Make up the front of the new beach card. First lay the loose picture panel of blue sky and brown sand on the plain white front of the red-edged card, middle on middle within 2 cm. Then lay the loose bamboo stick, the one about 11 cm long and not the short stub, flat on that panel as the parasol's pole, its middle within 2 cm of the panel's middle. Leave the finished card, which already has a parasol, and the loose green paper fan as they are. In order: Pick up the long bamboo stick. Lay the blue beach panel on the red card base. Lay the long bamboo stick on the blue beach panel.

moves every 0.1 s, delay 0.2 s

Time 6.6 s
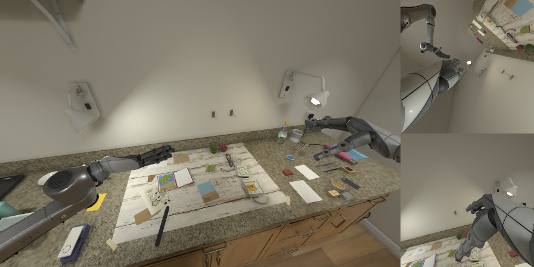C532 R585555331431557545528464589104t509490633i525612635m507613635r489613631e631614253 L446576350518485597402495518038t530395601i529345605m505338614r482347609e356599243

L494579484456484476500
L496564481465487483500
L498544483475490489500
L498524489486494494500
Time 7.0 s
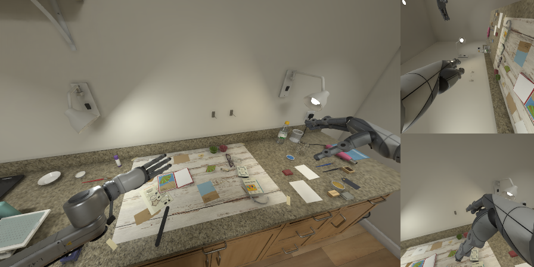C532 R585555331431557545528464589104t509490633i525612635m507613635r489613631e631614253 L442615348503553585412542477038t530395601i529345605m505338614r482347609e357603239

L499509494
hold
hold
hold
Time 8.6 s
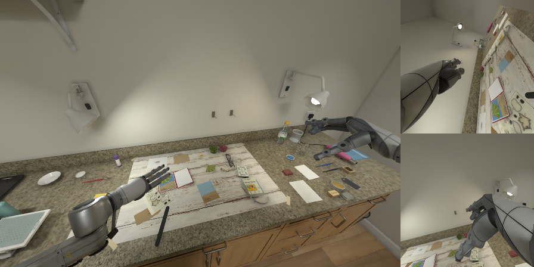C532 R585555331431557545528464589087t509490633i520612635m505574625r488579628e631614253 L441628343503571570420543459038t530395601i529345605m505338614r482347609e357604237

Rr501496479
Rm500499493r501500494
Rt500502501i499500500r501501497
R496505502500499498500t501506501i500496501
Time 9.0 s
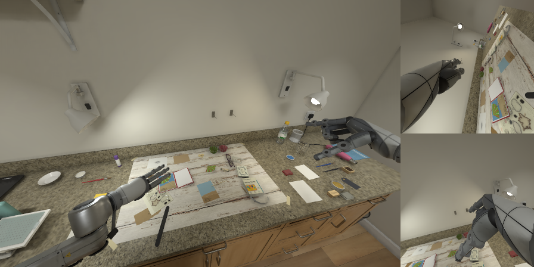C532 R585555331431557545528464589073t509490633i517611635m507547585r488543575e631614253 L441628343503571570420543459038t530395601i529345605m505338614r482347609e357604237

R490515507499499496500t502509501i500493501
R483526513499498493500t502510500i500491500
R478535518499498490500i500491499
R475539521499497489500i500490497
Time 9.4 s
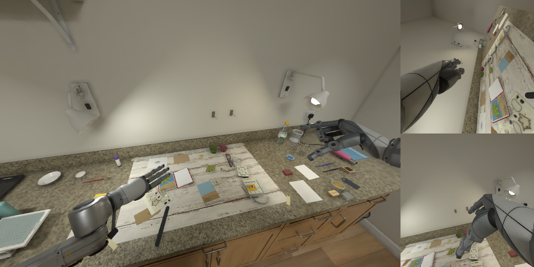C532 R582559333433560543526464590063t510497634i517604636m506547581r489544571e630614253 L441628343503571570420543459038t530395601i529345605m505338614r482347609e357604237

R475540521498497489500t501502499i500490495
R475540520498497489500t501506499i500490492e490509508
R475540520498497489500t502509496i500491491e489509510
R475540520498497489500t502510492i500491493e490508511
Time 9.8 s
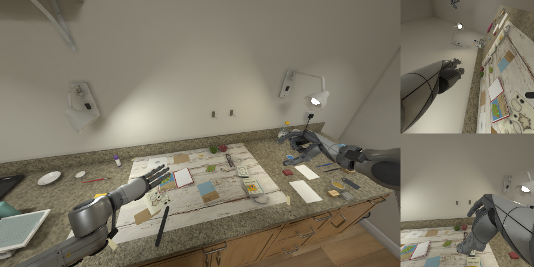C532 R572577342441571539516463592049t511503634i517590631m506547581r489544571e627619254 L441628343503571570420543459038t530395601i529345605m505338614r482347609e357604236

R475540521499498488500t503509490i501491497e491507512
R475540521499498488500t502509493i501490500e490507514
R476540521498497489500t502510496i501495500e489507516
R476541521498497489500t501508499i500495500e488507517
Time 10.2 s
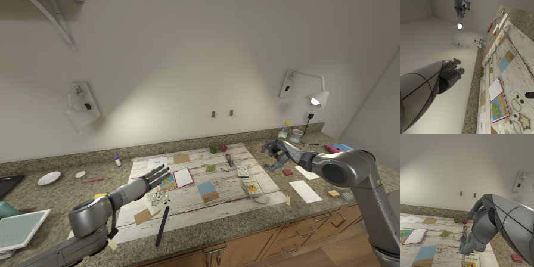C532 R562595352452581534506464593029t514517624i517577623m506547581r489544571e623622258 L441629343502571570420543459038t530395601i529345605m505338614r482347609e358604236

R475541521498497488500t501506500i500497500e487508518
R474540521499497488500t501505500e494498521
R475540521499497489500e497494522
R476541521498498489500t500501499i500497499e494496524
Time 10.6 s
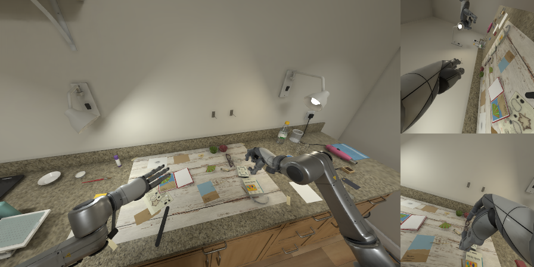C532 R552613361464589529495467594017t516526623i518572624m506547580r489544571e618625265 L441628343502571570420543459038t530395601i529345605m505338614r482347609e358604236

R476541521498498489500t500504499i501494498m500500498r500500498e493494527
R476541521498497489500t500501500i500499500m500501500r500499500e489496527
R477540520498497490500t500503500i500498500m500501500r500500499e489495529
R479540519497497491500t500500501i500502501m500500501r500500501e488495529
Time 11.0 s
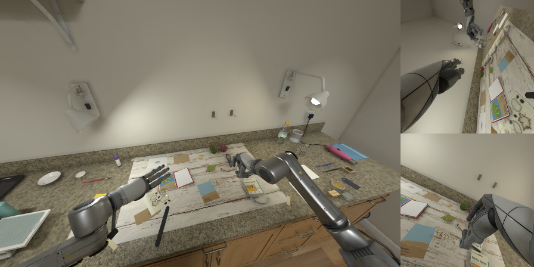C532 R542631370478594525486471595011t516530622i518568623m506547579r489544570e616623275 L441629343502571570420543459038t530395601i529345605m505338614r482347609e358604236

R481539518497498491500i500501500e489491530
R484539517496498492500e487492528
R486540516495498493500e487490528
R489540514493499495500e486492526
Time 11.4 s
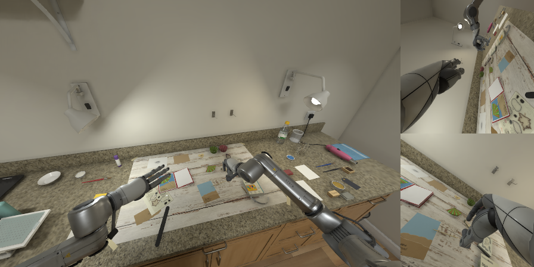C532 R534649378490598520479478595012t516531623i518570624m506547580r489544571e611621286 L441628343502571570420543459038t530395601i529345605m505338614r482347609e358604236

R492539512492499496500e484494524
R495534510492499497500e487492522
R498527507493500498500e489492518
R500517504496500499500
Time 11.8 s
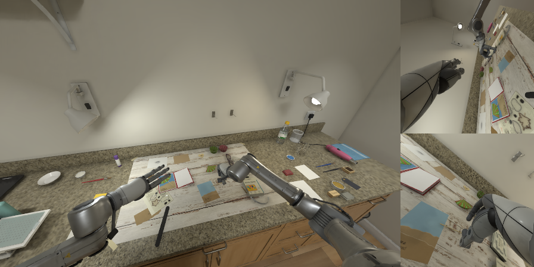C532 R530666384498600509475491596012t516530623i518570624m506547580r489544571e605618297 L441628343503571570420543459038t530395601i529345605m505338614r482347609e358604236

hold
R500499499500500500500
hold
R500499499
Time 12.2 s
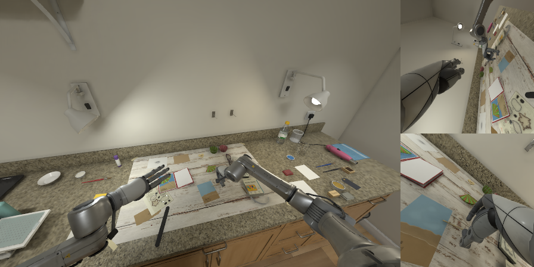C532 R529673385499600504475496597012t516530623i518570624m506547580r489544571e603616301 L441629342503571570420543459038t530395601i529345605m505338614r482347609e358604236

R500501499
R500503498500501500500
R499504498
R499504498500501500500
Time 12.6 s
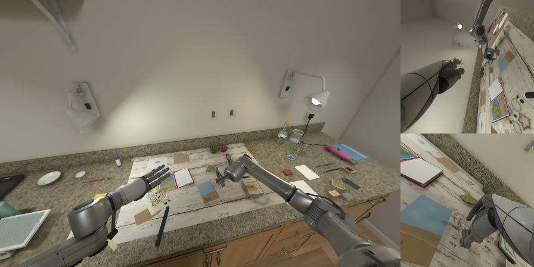C532 R529673385499600504475496597012t516530623i518570624m506547580r489544571e602616301 L441629343503571570420543459038t530395601i529345605m505338614r482347609e358604236

R499504498
R499504498500501500500
R499504498
R500505498
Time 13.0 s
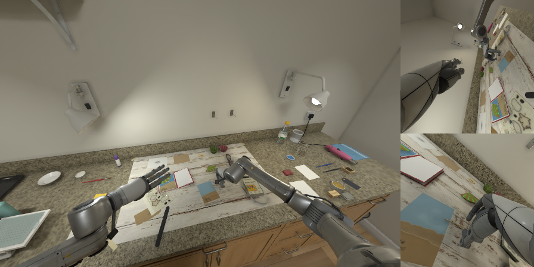C532 R529675385499600503477497597012t516530623i518570624m506547580r489544571e602617301 L441629343503571570420543459038t530395601i529345605m505338614r482347609e358604236

R501505499
R500504499
R500504499
R500505499
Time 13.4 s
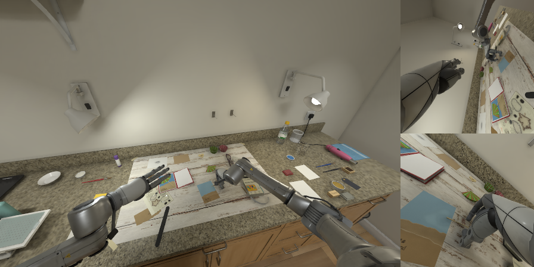C532 R529678385499600503477497597012t516530623i518570624m506547580r489544571e601618300 L441629343503571570420543459038t530395601i529345605m505338614r482347609e358604236

R500499499
hold
hold
R501499499
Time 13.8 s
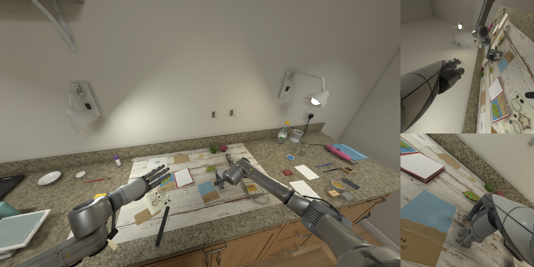C532 R529678385499600503477497597012t516531622i518571624m506547580r489544571e601618301 L441629343503571570420543459038t530395601i529345605m505338614r482347609e358604236

hold
hold
R500500499t501503500i500498500
R500501499t501505500i500495500
R500502499t501505500
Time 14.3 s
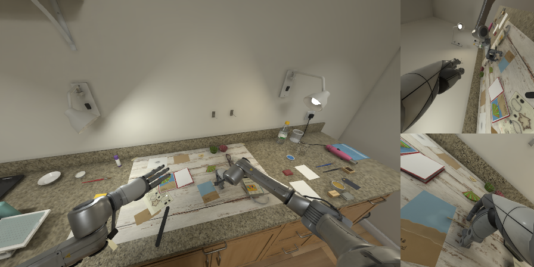C532 R529678385499600503477497597012t516531622i518570624m506547580r489544571e601618301 L441628343503571570420543459038t530395601i529345605m505338614r482347609e358604236

Rt501505500i501495500
R501502499t501505500i501495500
R501503499t501505500
Rt501504500i500496500
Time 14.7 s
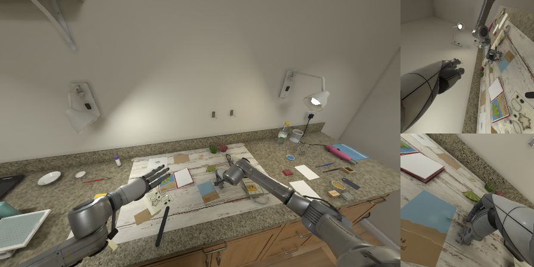C532 R529678385499600504477496597003t517537622i519565623m506546580r489544571e601618301 L441629343503571570420543459038t530395601i529345605m505338614r482347609e358604236

Rt501504501i500496501
Rt501504501
R500503498500500500500t501504501i500496501
Ri500496500
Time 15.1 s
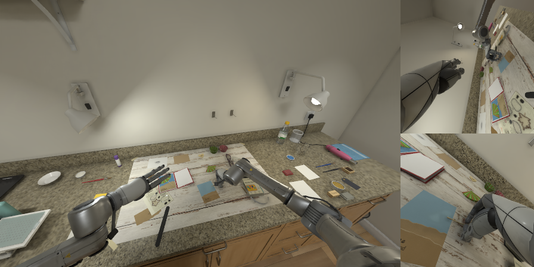C532 R529678385499600504477496597000t518543622i519560623m506546580r489544571e601618301 L441629343503571570420543459038t530395601i529345605m505338614r482347609e358604236

Rt500501500i500498500
Rt500504499i500497499m500501500r500500499
Rt501506498i501495498m500500497r500500497
Rm500500496
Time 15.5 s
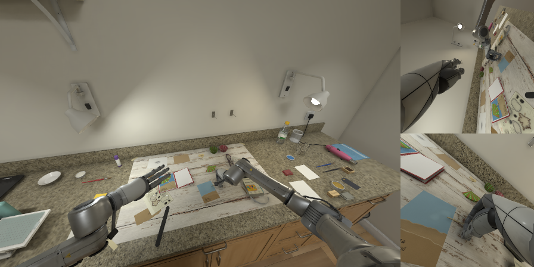C532 R529678385499600504477496597000t519545623i519559623m507546580r489544571e601618301 L441629343503571570420543459038t530395601i529345605m505338614r482347609e358604236

Rr500500497e504488510
Rm500500497r500500497e508473521
Rm500500497r500500497e508466525
Re505466525
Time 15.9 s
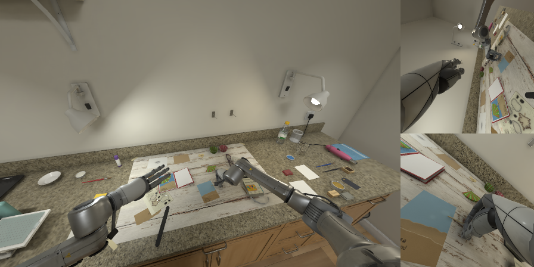C532 R528678385499600504477496597000t519546622i520559623m507547576r489544568e602616302 L441628343503571570420543459038t530395601i529345605m505338614r482347609e358604236

Rm500500497r500501497e501466525
Re498466524
Re495466524
Rm500501498r500501498e492468523
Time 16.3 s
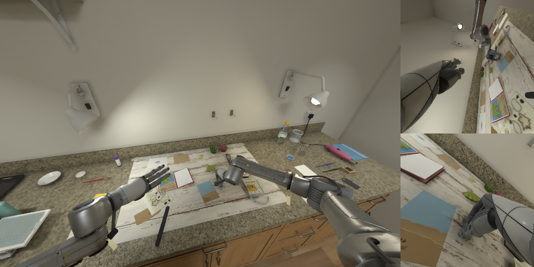C532 R528678385499600504477495597000t519546622i520558623m507547572r489544564e605601312 L441628343503571570420543459038t530395601i529345605m505338614r482347609e358604236

Re490469522
Re487469521
R501501498e489476516
R501497499e494487508
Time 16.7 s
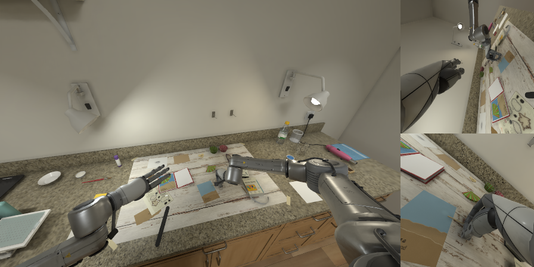C532 R528678385498600504477495597000t519546622i520558623m507548570r489545562e603587321 L441628343503571570420543459038t530395601i529345605m505338614r482347609e358604236

R501494499e499493503
R501490499
R501488498
R500487498
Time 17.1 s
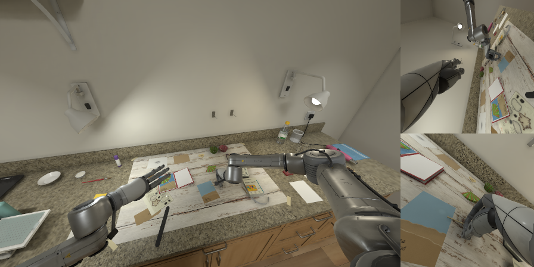C532 R529677384499600504477496597000t519546623i520558624m507548570r489545561e601580325 L441629342503571570420543459038t530395601i529345605m505338614r482347609e358604235

R502488499501496501500
R505489500502489502500
R507492500502484503500
R508495499502482504500
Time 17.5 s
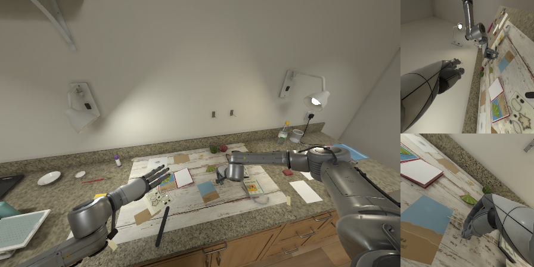C532 R530672385498600505473495596000t519546623i520558624m507548570r489545561e603577325 L441629342503571570420543459038t530395601i529345605m505338614r482347609e358604236

R509498499502481504500 L507502500498500501500
R509500500503481504500 L517507502494501501500
R508501500503481504500 L527513504489501502500
R509501501503481504500 L535517505485501504500
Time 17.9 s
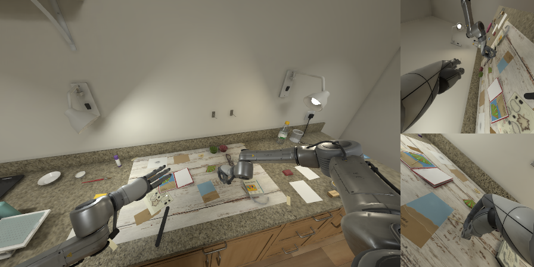C532 R532671385492599507449490585000t519547623i520558623m507548570r489545561e607570324 L443629343502573569419542458038t530395601i529345605m505338614r482347609e358604237

R510499502503481504500 L540519505483502504500
R510498501502481504500 L540520505483502504500
R510498499502481504500 L539521504483502503500
R509499499502481503500 L538521505483502503500
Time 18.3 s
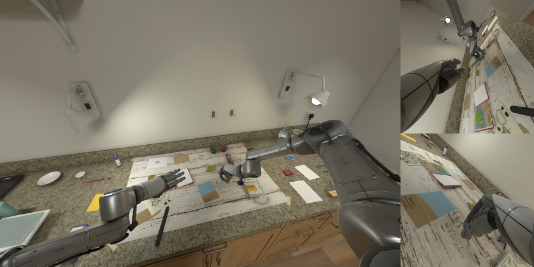C532 R536671386484598509428483567000t519547623i520558623m507548570r489545561e599557330 L458638344499586552417528452038t530395601i529345605m505338614r482347609e363602255

R509500499502481503500 L536523506484502503500
R508501499502481503500 L533525508484502504500
R508501500502481503500 L528527509483502504500
R508500500502481503500 L524528510484502503500
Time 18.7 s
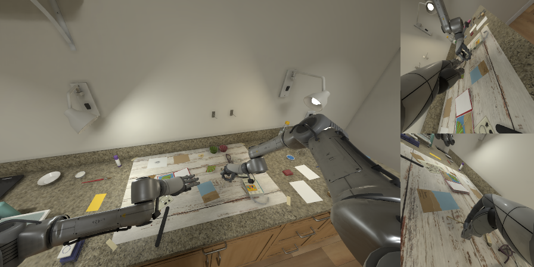C532 R539671386477597507413476544000t519547623i520558623m507548570r489545561e591554334 L473649346495595529414511450038t530395601i529345605m505338614r482347609e375599276

R508500500503482503500 L519531511485502502500
R507500500503482503500 L515532512485501502500
R507500500502483503500 L509529511487501502500e531491524
R505499500502486503500 L505523509491501502500
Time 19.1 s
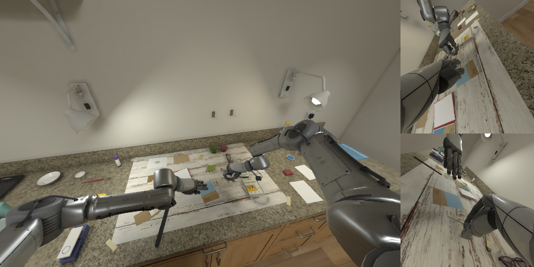C532 R542671386471596503406471518000t519547623i520558623m507548570r489545561e587560335 L483663350490599506413494452038t530395601i529345605m505338614r482347609e389595290

R503499499501491502500 L501514505495501501500
L499505501498500500500
hold
hold
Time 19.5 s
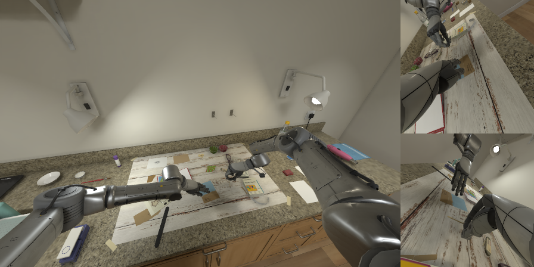C532 R544672386467594500406467500000t519547623i520558623m507548570r489545561e583567335 L485672353487599493412486454038t530395601i529345605m505338614r482347609e399593297

L500499498
hold
hold
R498498498 L499500499
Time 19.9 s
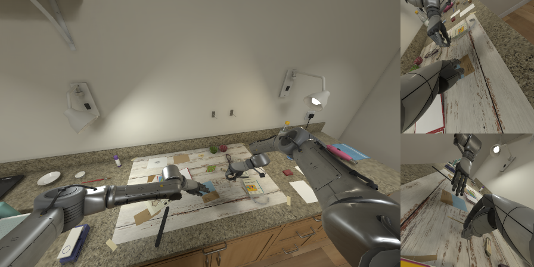C532 R544671386467594500406467500000t519547623i520558623m507548570r489545561e583567335 L485672354488599493412486454038t530395601i529345605m505338614r482347609e400593298

hold
hold
L500499498
hold
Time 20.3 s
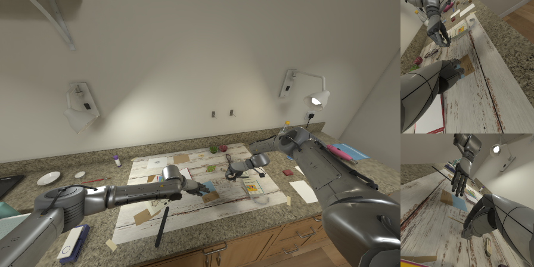C532 R544671386467594500406467500000t519547623i520558623m507548570r489545561e583567335 L485672354488599493412486454038t530395601i529345605m505338614r482347609e400593298

L500500498
L499504499
L498509499
L498512498
L499512498
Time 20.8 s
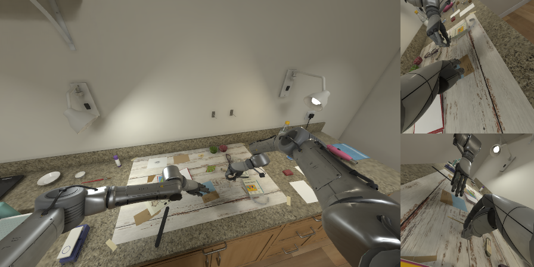C532 R544671386467594500406467500000t519547623i520558623m507548570r489545561e583567335 L485673354488599493412486454038t530395601i529345605m505338614r482347609e400594297

L500509498
L499506497m500497496
L497504492m500497497
L495502486m500498497
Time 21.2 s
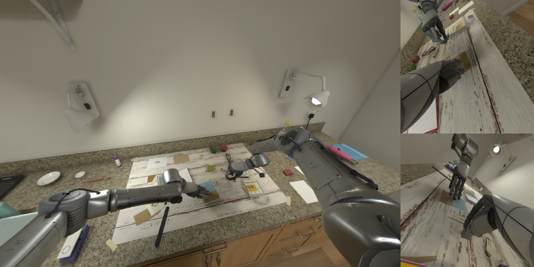C532 R544671386467594500406467500000t519547623i520558623m507548570r489545561e583567335 L485678354488599493412487454038t530395601i529345605m505336613r482347609e401597296

L492501475m501498497
L490500465
L489500460m502499498
L488500460
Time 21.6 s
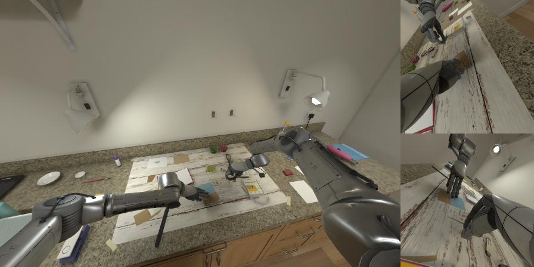C532 R544672386467594499406467501000t519547623i520558623m507548570r489545561e583567335 L483678348489599494412487454039t530395601i529345605m504334610r482347609e397599293

L488501461m502499497
L489501461m501498496e482503484
L489501461m501498495
L489500460m501497494
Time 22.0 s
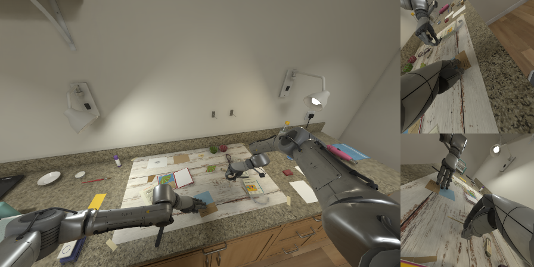C532 R544671386467594500406467500000t519547623i520558623m507548570r489545561e583567336 L479678333489599494412487454039t530395601i529345605m505334610r482347609e387603284

L489500460m500497493
L489500461m500500499
L489499461m499501503
L489499461m499504506
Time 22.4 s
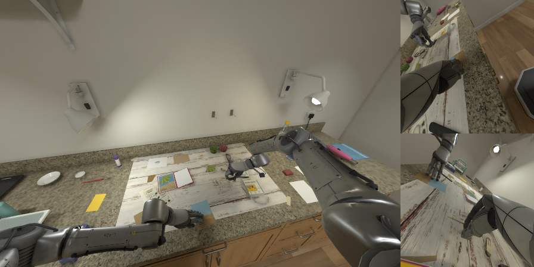C532 R544671386467594499406467500000t519547623i520558623m507548570r489545561e583567336 L475678317488599494412487454041t530395601i529345605m506331604r482347609e379605275

L489500462m499503505
L490500465m500502503
L493500473
L495499483
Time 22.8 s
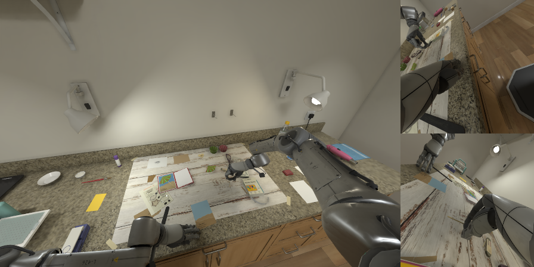C532 R544671386467594500406467500000t519547623i520558623m507548570r489545561e583567336 L470678301488599494412487454039t530395601i529345605m505334609r482347609e373608264

L497493492
L499488496500500499500
L499484498504500492500
L498483498507500486500
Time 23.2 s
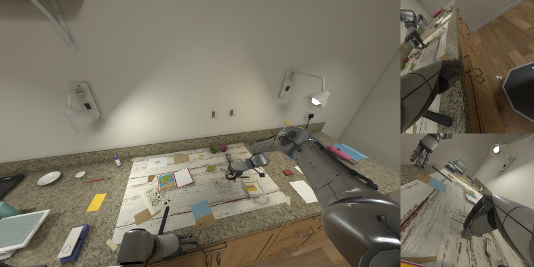C532 R544671387467594500406467500000t519547623i520558623m507548570r489545561e583567336 L468677293488599494412487454039t530395601i529345605m505334610r482347609e370609258

L496483497509500484500r499497496
L496485497509500484500
L496488497508500485500
L497491498506500488500
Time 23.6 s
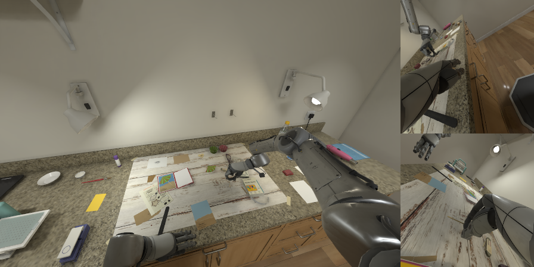C532 R544671386467594500406467500000t519547623i520558623m507548570r489545561e583567336 L468670293504600502412505453039t530395601i529345605m505334610r482347609e363607248

L499495499504500493500
hold
L500500500
hold
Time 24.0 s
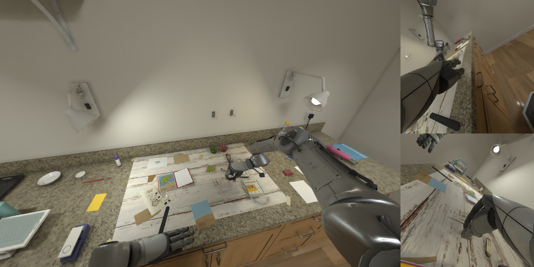C532 R544671387467594500406467500000t519547623i520558623m507548570r489545561e583567336 L468666293521597511414523455039t530395601i529345605m505334610r481347610e360607237

hold
L501499502500500501500
L507501517497500505500
L513504534494500511500
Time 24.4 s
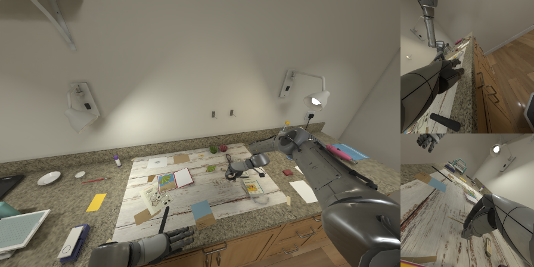C532 R544671387467594500406467500000t519547623i520558623m507548570r489545561e583567336 L468667293521597511414524455039t530395601i529345605m505334610r481347610e359607237

L517505546492500515500e527486580
L519505551492500516500
L518507550492500516500
L516510543493500514500
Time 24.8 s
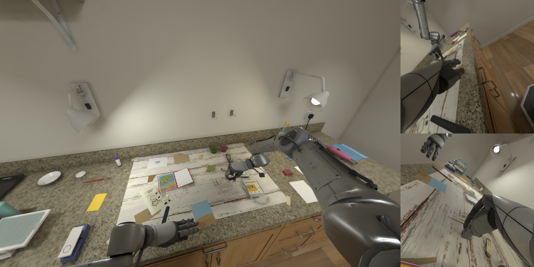C532 R544671387467594500406467500000t519547623i520558623m507548570r489545561e583567336 L472669305508600504412509454039t530395601i529345605m505334610r481347610e367605258

L510515526496500509500
L503519508
L499516499
L498510498
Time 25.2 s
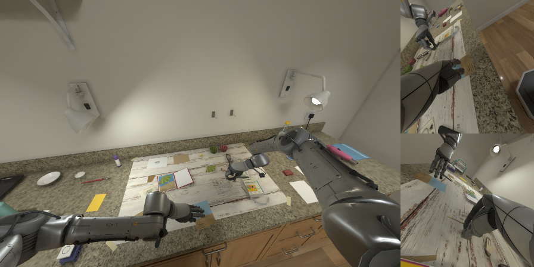C532 R544672386467594500406467501000t519547623i520558623m507548570r489545561e583567335 L477674322488599493412486454039t530395601i529345605m505334610r481347610e381599282

hold
L499502499r500497497
Lr500497496
Lm500502502r500497496
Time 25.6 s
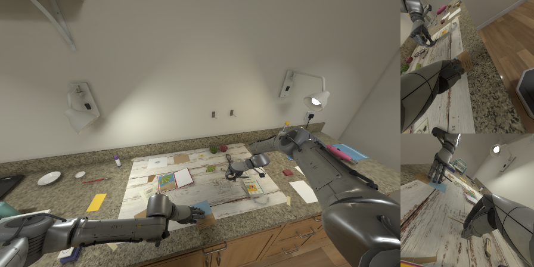C532 R544671386467594500406467501000t519547623i520558623m507548570r489545561e584567336 L478679323488599494412487454040t530395601i529345605m505333609r481347609e383602282

Lm500502503r500497496
L498500495m499503503r500497496
L497500491
L494501484m500503504
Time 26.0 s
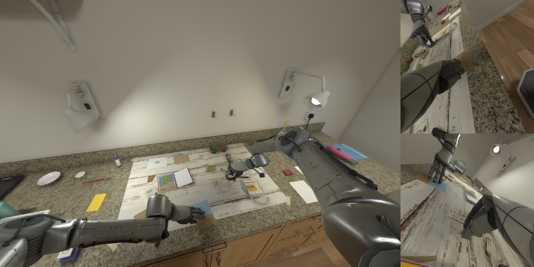C532 R544672386467594500406467500000t519547623i520558623m507548570r489545561e583567336 L477679323489599494412487454040t530395601i529345605m505333608r481346609e383602281

L492501478m501503504
L490501474
L490501474
L490501474
